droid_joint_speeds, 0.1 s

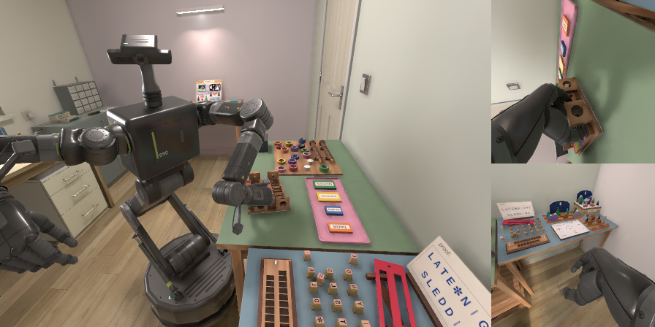R joints 65 115 -50 121 111 -47 34, 380 -414 223, 12 45 -88, 97 -26 0, 21, tips 15 21 125, 15 71 125, 6 43 75, -10 40 66, -21 39 60. L joints 106 -2 -122 80 91 -114 105, 439 105 39, -51 52 -69, -72 -70 0, 34, tips 15 -13 124, 14 -81 125, 6 -43 72, -10 -41 63, -22 -40 56. Torso joints 204. Base. Camera 847 -412 547, -59 66 -46, 76 64 -6

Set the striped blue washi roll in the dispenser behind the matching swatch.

[0.00, 0.00, 0.00, 0.00, 0.00, 0.00, -0.01, 0.78, 0.000, 0.000, 0.000, 0.000, 0.000, 0.000, 0.000, 0.000, 0.000, 0.000, 0.000, 0.000, 0.000, 0.000, 0.000, 0.00, 0.00, 0.01, 0.02, 0.01, -0.01, 0.02, 0.64, 0.000, 0.000, 0.000, 0.000, 0.000, 0.000, 0.000, 0.000, 0.000, 0.000, 0.000, 0.000, 0.000, 0.000, 0.000, 0.000, 0.000, 0.000, 0.00]
